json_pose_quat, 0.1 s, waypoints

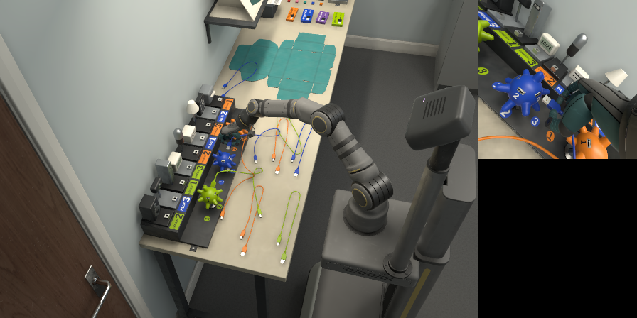R 609 -205 96, 4 13 -99, 100 9 5, 6, tips 15 25 90, 15 50 91, 6 38 54. Base. Camera 135 947 1491, 23 -60 -77, -96 -28 -7
{"arm": {"position": [0.609, -0.205, 0.096], "rotation": [0.032, -0.673, -0.737, -0.061], "gripper": 0.006, "thumb": [0.015, 0.025, 0.090], "index": [0.015, 0.050, 0.091], "middle": [0.006, 0.038, 0.054]}, "base": [0.000, 0.000, 0.000]}

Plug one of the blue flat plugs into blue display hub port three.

{"arm": {"position": [0.609, -0.204, 0.097], "gripper": 0.002, "thumb": [0.015, 0.027, 0.089], "index": [0.015, 0.046, 0.090], "middle": [0.006, 0.038, 0.053]}}
